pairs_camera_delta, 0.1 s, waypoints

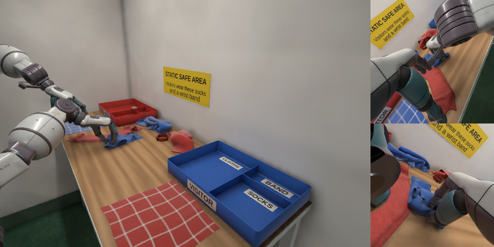R -379 86 1017, 25 87 43, 91 -37 20, 3, tips 21 43 154, 30 68 156, 5 66 156. L -596 -31 1029, 8 93 36, -100 7 3, 119, tips 21 14 152, 30 -130 153, 6 -130 154. Base. Camera 477, 1 -93 -36

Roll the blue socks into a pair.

R: position x=-1 y=+2 z=+1 rotation rx=-0.1 ry=-0.3 rz=-0.2 grip=-3 thumb thumb_x=+4 thumb_y=+37 thumb_z=-15 index index_x=-1 index_y=-24 index_z=-11 middle middle_x=+1 middle_y=-12 middle_z=-7 | L: position x=+0 y=+0 z=-1 rotation rx=+0.0 ry=-0.5 rz=-0.3 thumb thumb_x=+0 thumb_y=-1 thumb_z=+0 index index_x=+0 index_y=+0 index_z=+0 middle middle_x=+0 middle_y=+0 middle_z=+0 | base forward=+0 left=+0 turn_left=+0.0
